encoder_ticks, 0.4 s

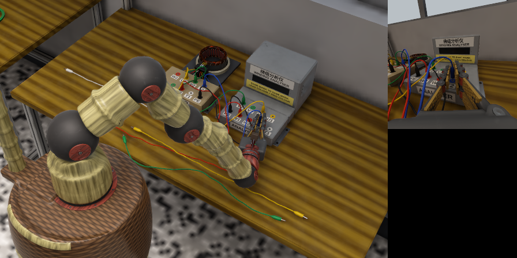R joints 32 59 82 12 127 72 21, 741 -194 85, 95 31 -2, 31 -95 -1, 10. Torso joints 397. Base. Camera -552 -735 1511, 57 37 -73, 55 -84 1
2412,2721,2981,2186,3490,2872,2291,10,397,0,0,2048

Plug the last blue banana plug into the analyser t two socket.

2413,2755,2931,2228,3484,2860,2277,0,394,0,0,2048
